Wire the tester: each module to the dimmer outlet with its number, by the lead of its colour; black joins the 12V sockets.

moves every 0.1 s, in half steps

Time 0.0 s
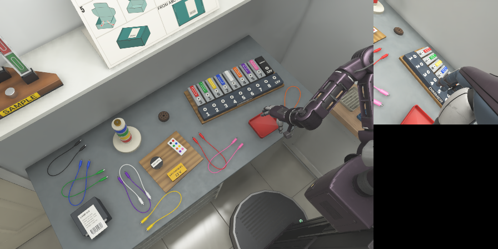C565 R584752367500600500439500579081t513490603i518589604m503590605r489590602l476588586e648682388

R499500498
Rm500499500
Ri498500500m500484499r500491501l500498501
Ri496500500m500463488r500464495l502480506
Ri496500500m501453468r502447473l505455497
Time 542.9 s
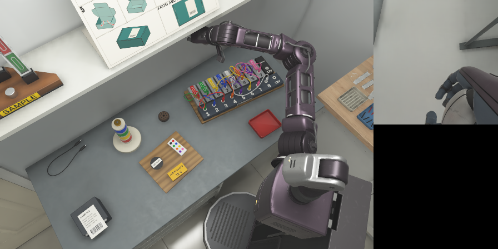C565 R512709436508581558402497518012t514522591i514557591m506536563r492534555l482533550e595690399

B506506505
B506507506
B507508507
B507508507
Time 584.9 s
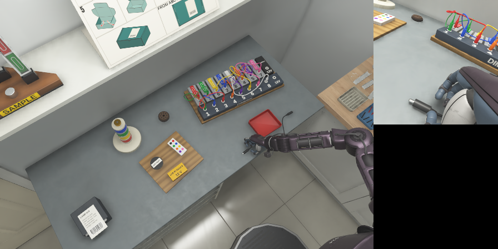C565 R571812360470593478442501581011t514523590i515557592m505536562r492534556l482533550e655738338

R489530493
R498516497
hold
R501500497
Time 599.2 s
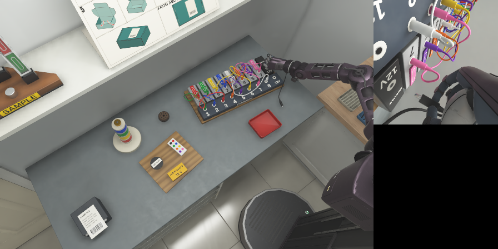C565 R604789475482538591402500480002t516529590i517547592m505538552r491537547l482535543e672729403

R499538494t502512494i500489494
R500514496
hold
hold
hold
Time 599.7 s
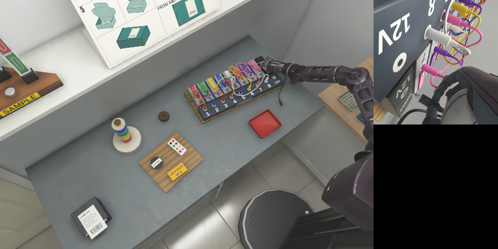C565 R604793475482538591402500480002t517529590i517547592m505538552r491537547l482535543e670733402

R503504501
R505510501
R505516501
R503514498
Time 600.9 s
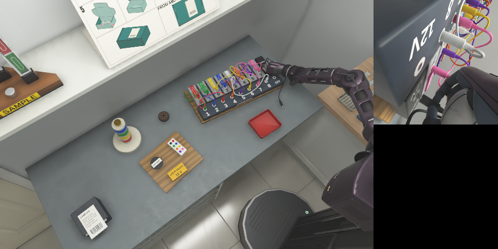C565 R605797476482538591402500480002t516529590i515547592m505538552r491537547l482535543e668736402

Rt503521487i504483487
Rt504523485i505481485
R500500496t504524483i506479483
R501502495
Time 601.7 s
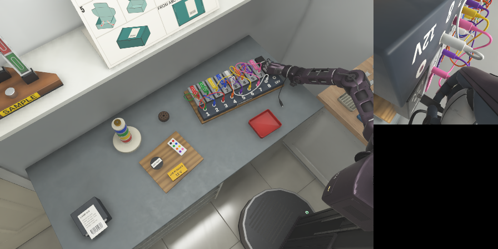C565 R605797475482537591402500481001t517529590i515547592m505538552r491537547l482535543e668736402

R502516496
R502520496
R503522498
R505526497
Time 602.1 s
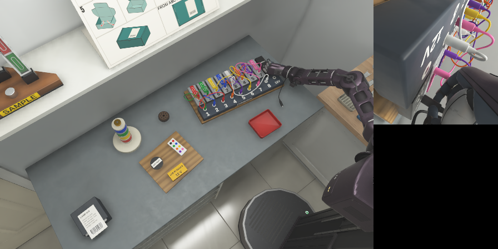C565 R606799475482537591402499480000t516530590i515547592m505538552r491537547l482535543e667737401

R504524500
hold
R503516498t503523484i506477481
R501510497
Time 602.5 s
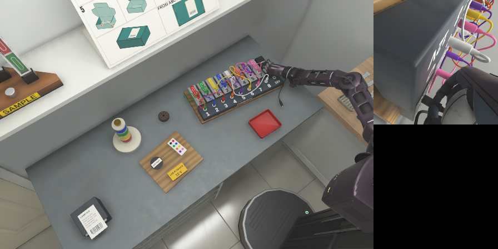C565 R606799475481537591402499480000t515530590i515548592m505538552r491537547l482535543e667738401

R501504497t502513493i503487492
R499498498t501500500i500499500
R499494498t501498500i500502500
R499494498t501496500i500503500
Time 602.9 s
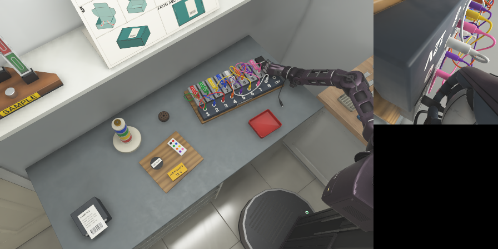C565 R605799475482538591402500480003t515528590i515549593m505538552r491537547l482535543e668737402

R499490498t500492500i499508499m500499502r500500501l500500501
R499484498t499492501i499508499m500498506r500497503l501498502
R498476497t499497500i499505499m500498506r500499503l500498504
R498472497t499500500i500501500m500499506r500498505l500499503
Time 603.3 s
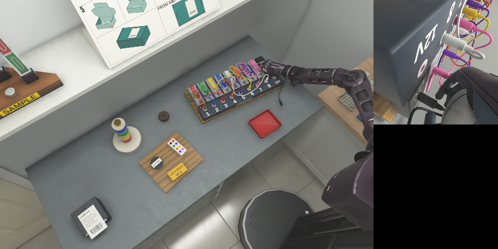C565 R605797475482538591402500481013t515521591i514557591m505536557r492535550l482533545e669735402

R498474497m500500504l500500502
Rr500499504l501500501
R500494496m500500502r500500502l501500501
Rm500500501r500500502l500500501
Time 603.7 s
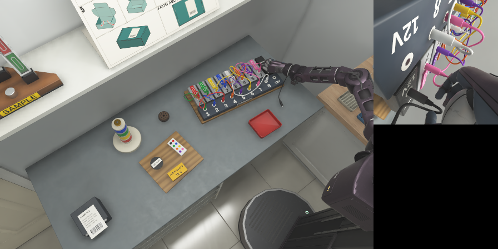C565 R605794475482538591402500480012t515522590i514557592m505536562r492534554l482533548e671734402

Rl500500501
Rl500500501
Rl500500501
Rl500500501e513518495
Rl500500501e520528491
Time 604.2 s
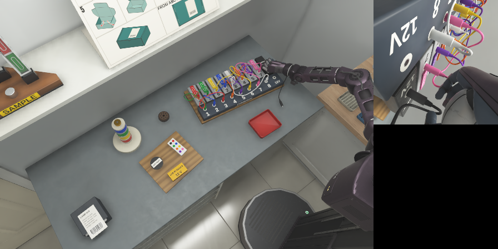C565 R605794475482538591402500480012t515522590i514557592m505536562r492534555l482533549e671734402

Re523534489
Re517530490
Re516530488
Re514530487
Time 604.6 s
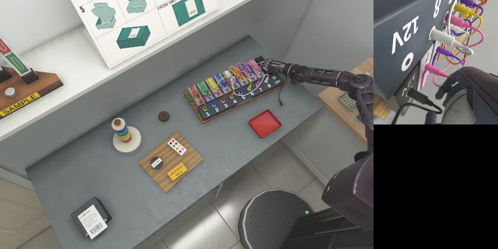C565 R605794475482538591402500480012t515522590i514557592m505536562r492534555l482533550e675740400

Re512530488
Re509530488
Re507528489
Re506522490
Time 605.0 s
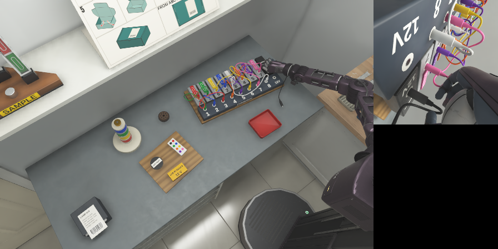C565 R605794475482538591402500480012t515522590i514557592m505536562r492534555l482533550e677746397

Re506520490
hold
hold
Re500508496
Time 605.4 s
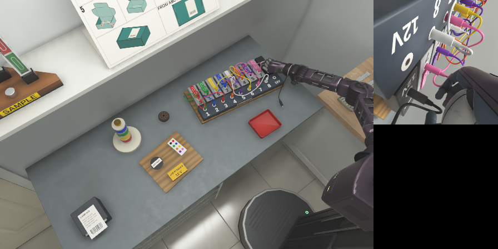C565 R605794475482538591402500480012t515522590i514557592m505536562r492534555l482533550e678748396

hold
R501498497
Re501506497
hold
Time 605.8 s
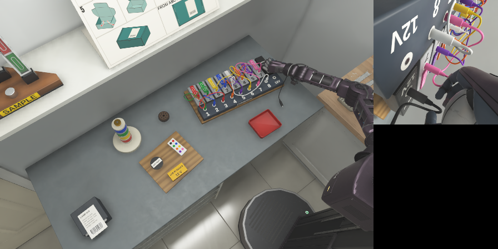C565 R605794475482538591402500480012t515522590i514557592m505536562r492534555l482533550e678750396

R503492485
R504478472
R507460461
R508442458
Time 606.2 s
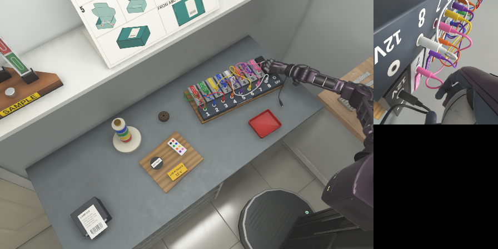C565 R606789470482538591402500480012t515522590i514557592m505536562r492534555l482533550e683751394

R505438469
R502440483
R500430493497500499500
R500412493493502500500
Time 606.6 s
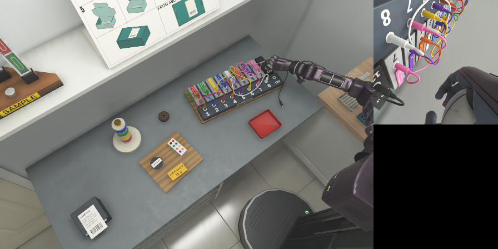C565 R607777467482539591402500481012t515522590i514557592m505536562r492534555l482533550e689747394

R504412484479504496500
R511434471464506493500
R515462459451508492500
R517484453441508490500
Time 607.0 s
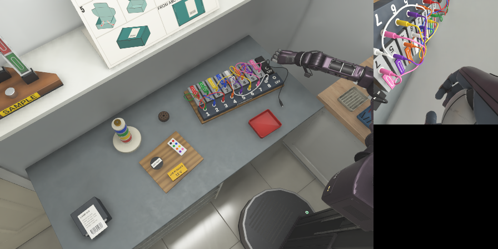C565 R609766463487556582401500484012t515522590i514557592m505536562r492534555l482533550e693733397

R516500451437508491500
R516506451435508492500
R516512451436508493500
R517516453434510494500
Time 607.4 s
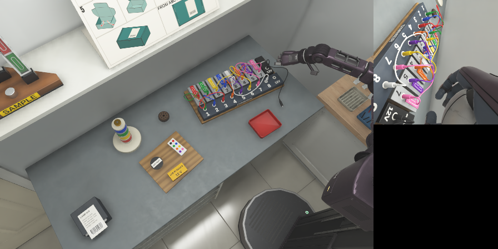C565 R613769452495587549400500490012t515522590i514557592m505536562r492534555l482533550e692730397

R518524455435510496500
R518530455435510496500
R518540455435510496500
R518550455435510496500
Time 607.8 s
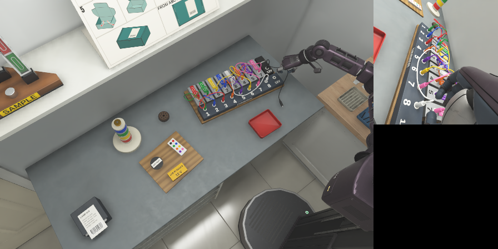C565 R616776443499600509400500497012t515522590i514557592m505536562r492534555l482533550e690731398

R519570457436510498500e477522504
R517588458440508500500e473534502
R516604463449508500500
R512614470459506501500
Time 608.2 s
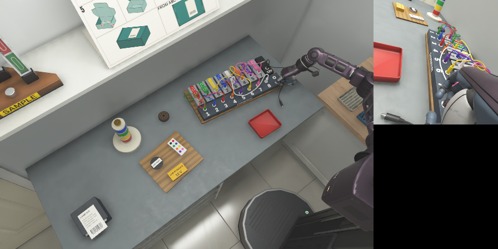C565 R620792435499596472400500503012t515522590i514557592m505536562r492534555l482533550e685737398

R508600479472504500500
R504574486484504500500
R500538493
R501514497
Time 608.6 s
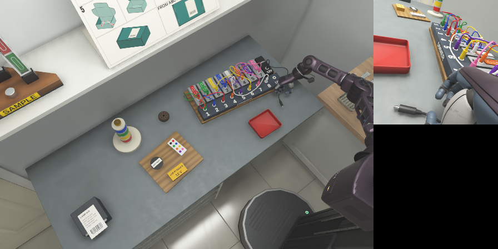C565 R620805432498593462400500505012t515522590i514557592m505536562r492534555l482533550e679746397

R501502497
hold
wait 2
R499512482
R500526468
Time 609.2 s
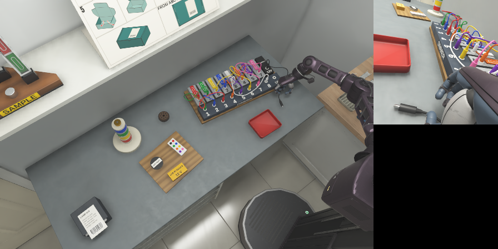C565 R620806432498593463400500505012t515522590i514557592m505536562r492534555l482533550e679746397

R498540457
R499544459500502500500
R497540471
R498532485
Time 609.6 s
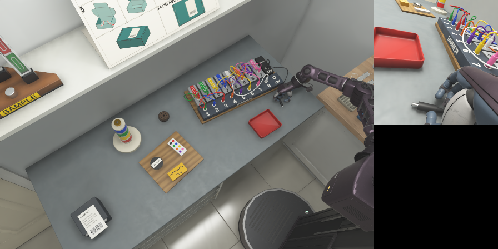C565 R620814425498593463400500506012t515522590i514557592m505536562r492534555l482533550e683749395

hold
R499506498
hold
Rt500505500i501495500
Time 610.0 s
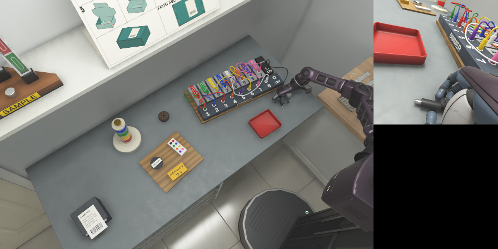C565 R620816425498593463400500506012t515522590i514557592m505536562r492534555l482533550e682750394

hold
Ri500495500
Ri500495500
Rt500501500i500495500
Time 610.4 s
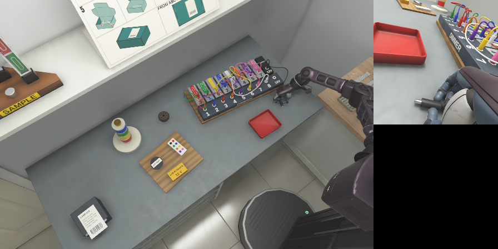C565 R620816425498593463400500506004t515527590i515550592m505536562r492534555l482533550e682750394

Rt500501500i501495500
Rt500499499i500499499
Rt501502498i501497497m500500499r500500498l501500499
Rt501505497i501495496m500500497l501500498
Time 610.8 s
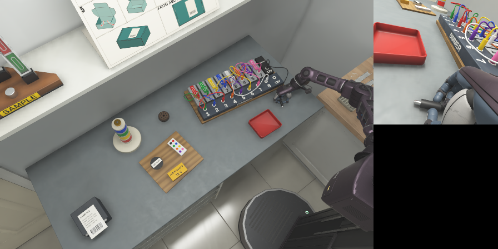C565 R620816425498593463400500506003t515526590i516548591m505536561r492534555l482533549e682750394

Rr500500497
Rt500506498i501494498m500500497l501500498
Rt500506498m500500497r500500498l501500498
R501498497t500507498r500500498
R501494497i501494498m500500497r500500498l500500498
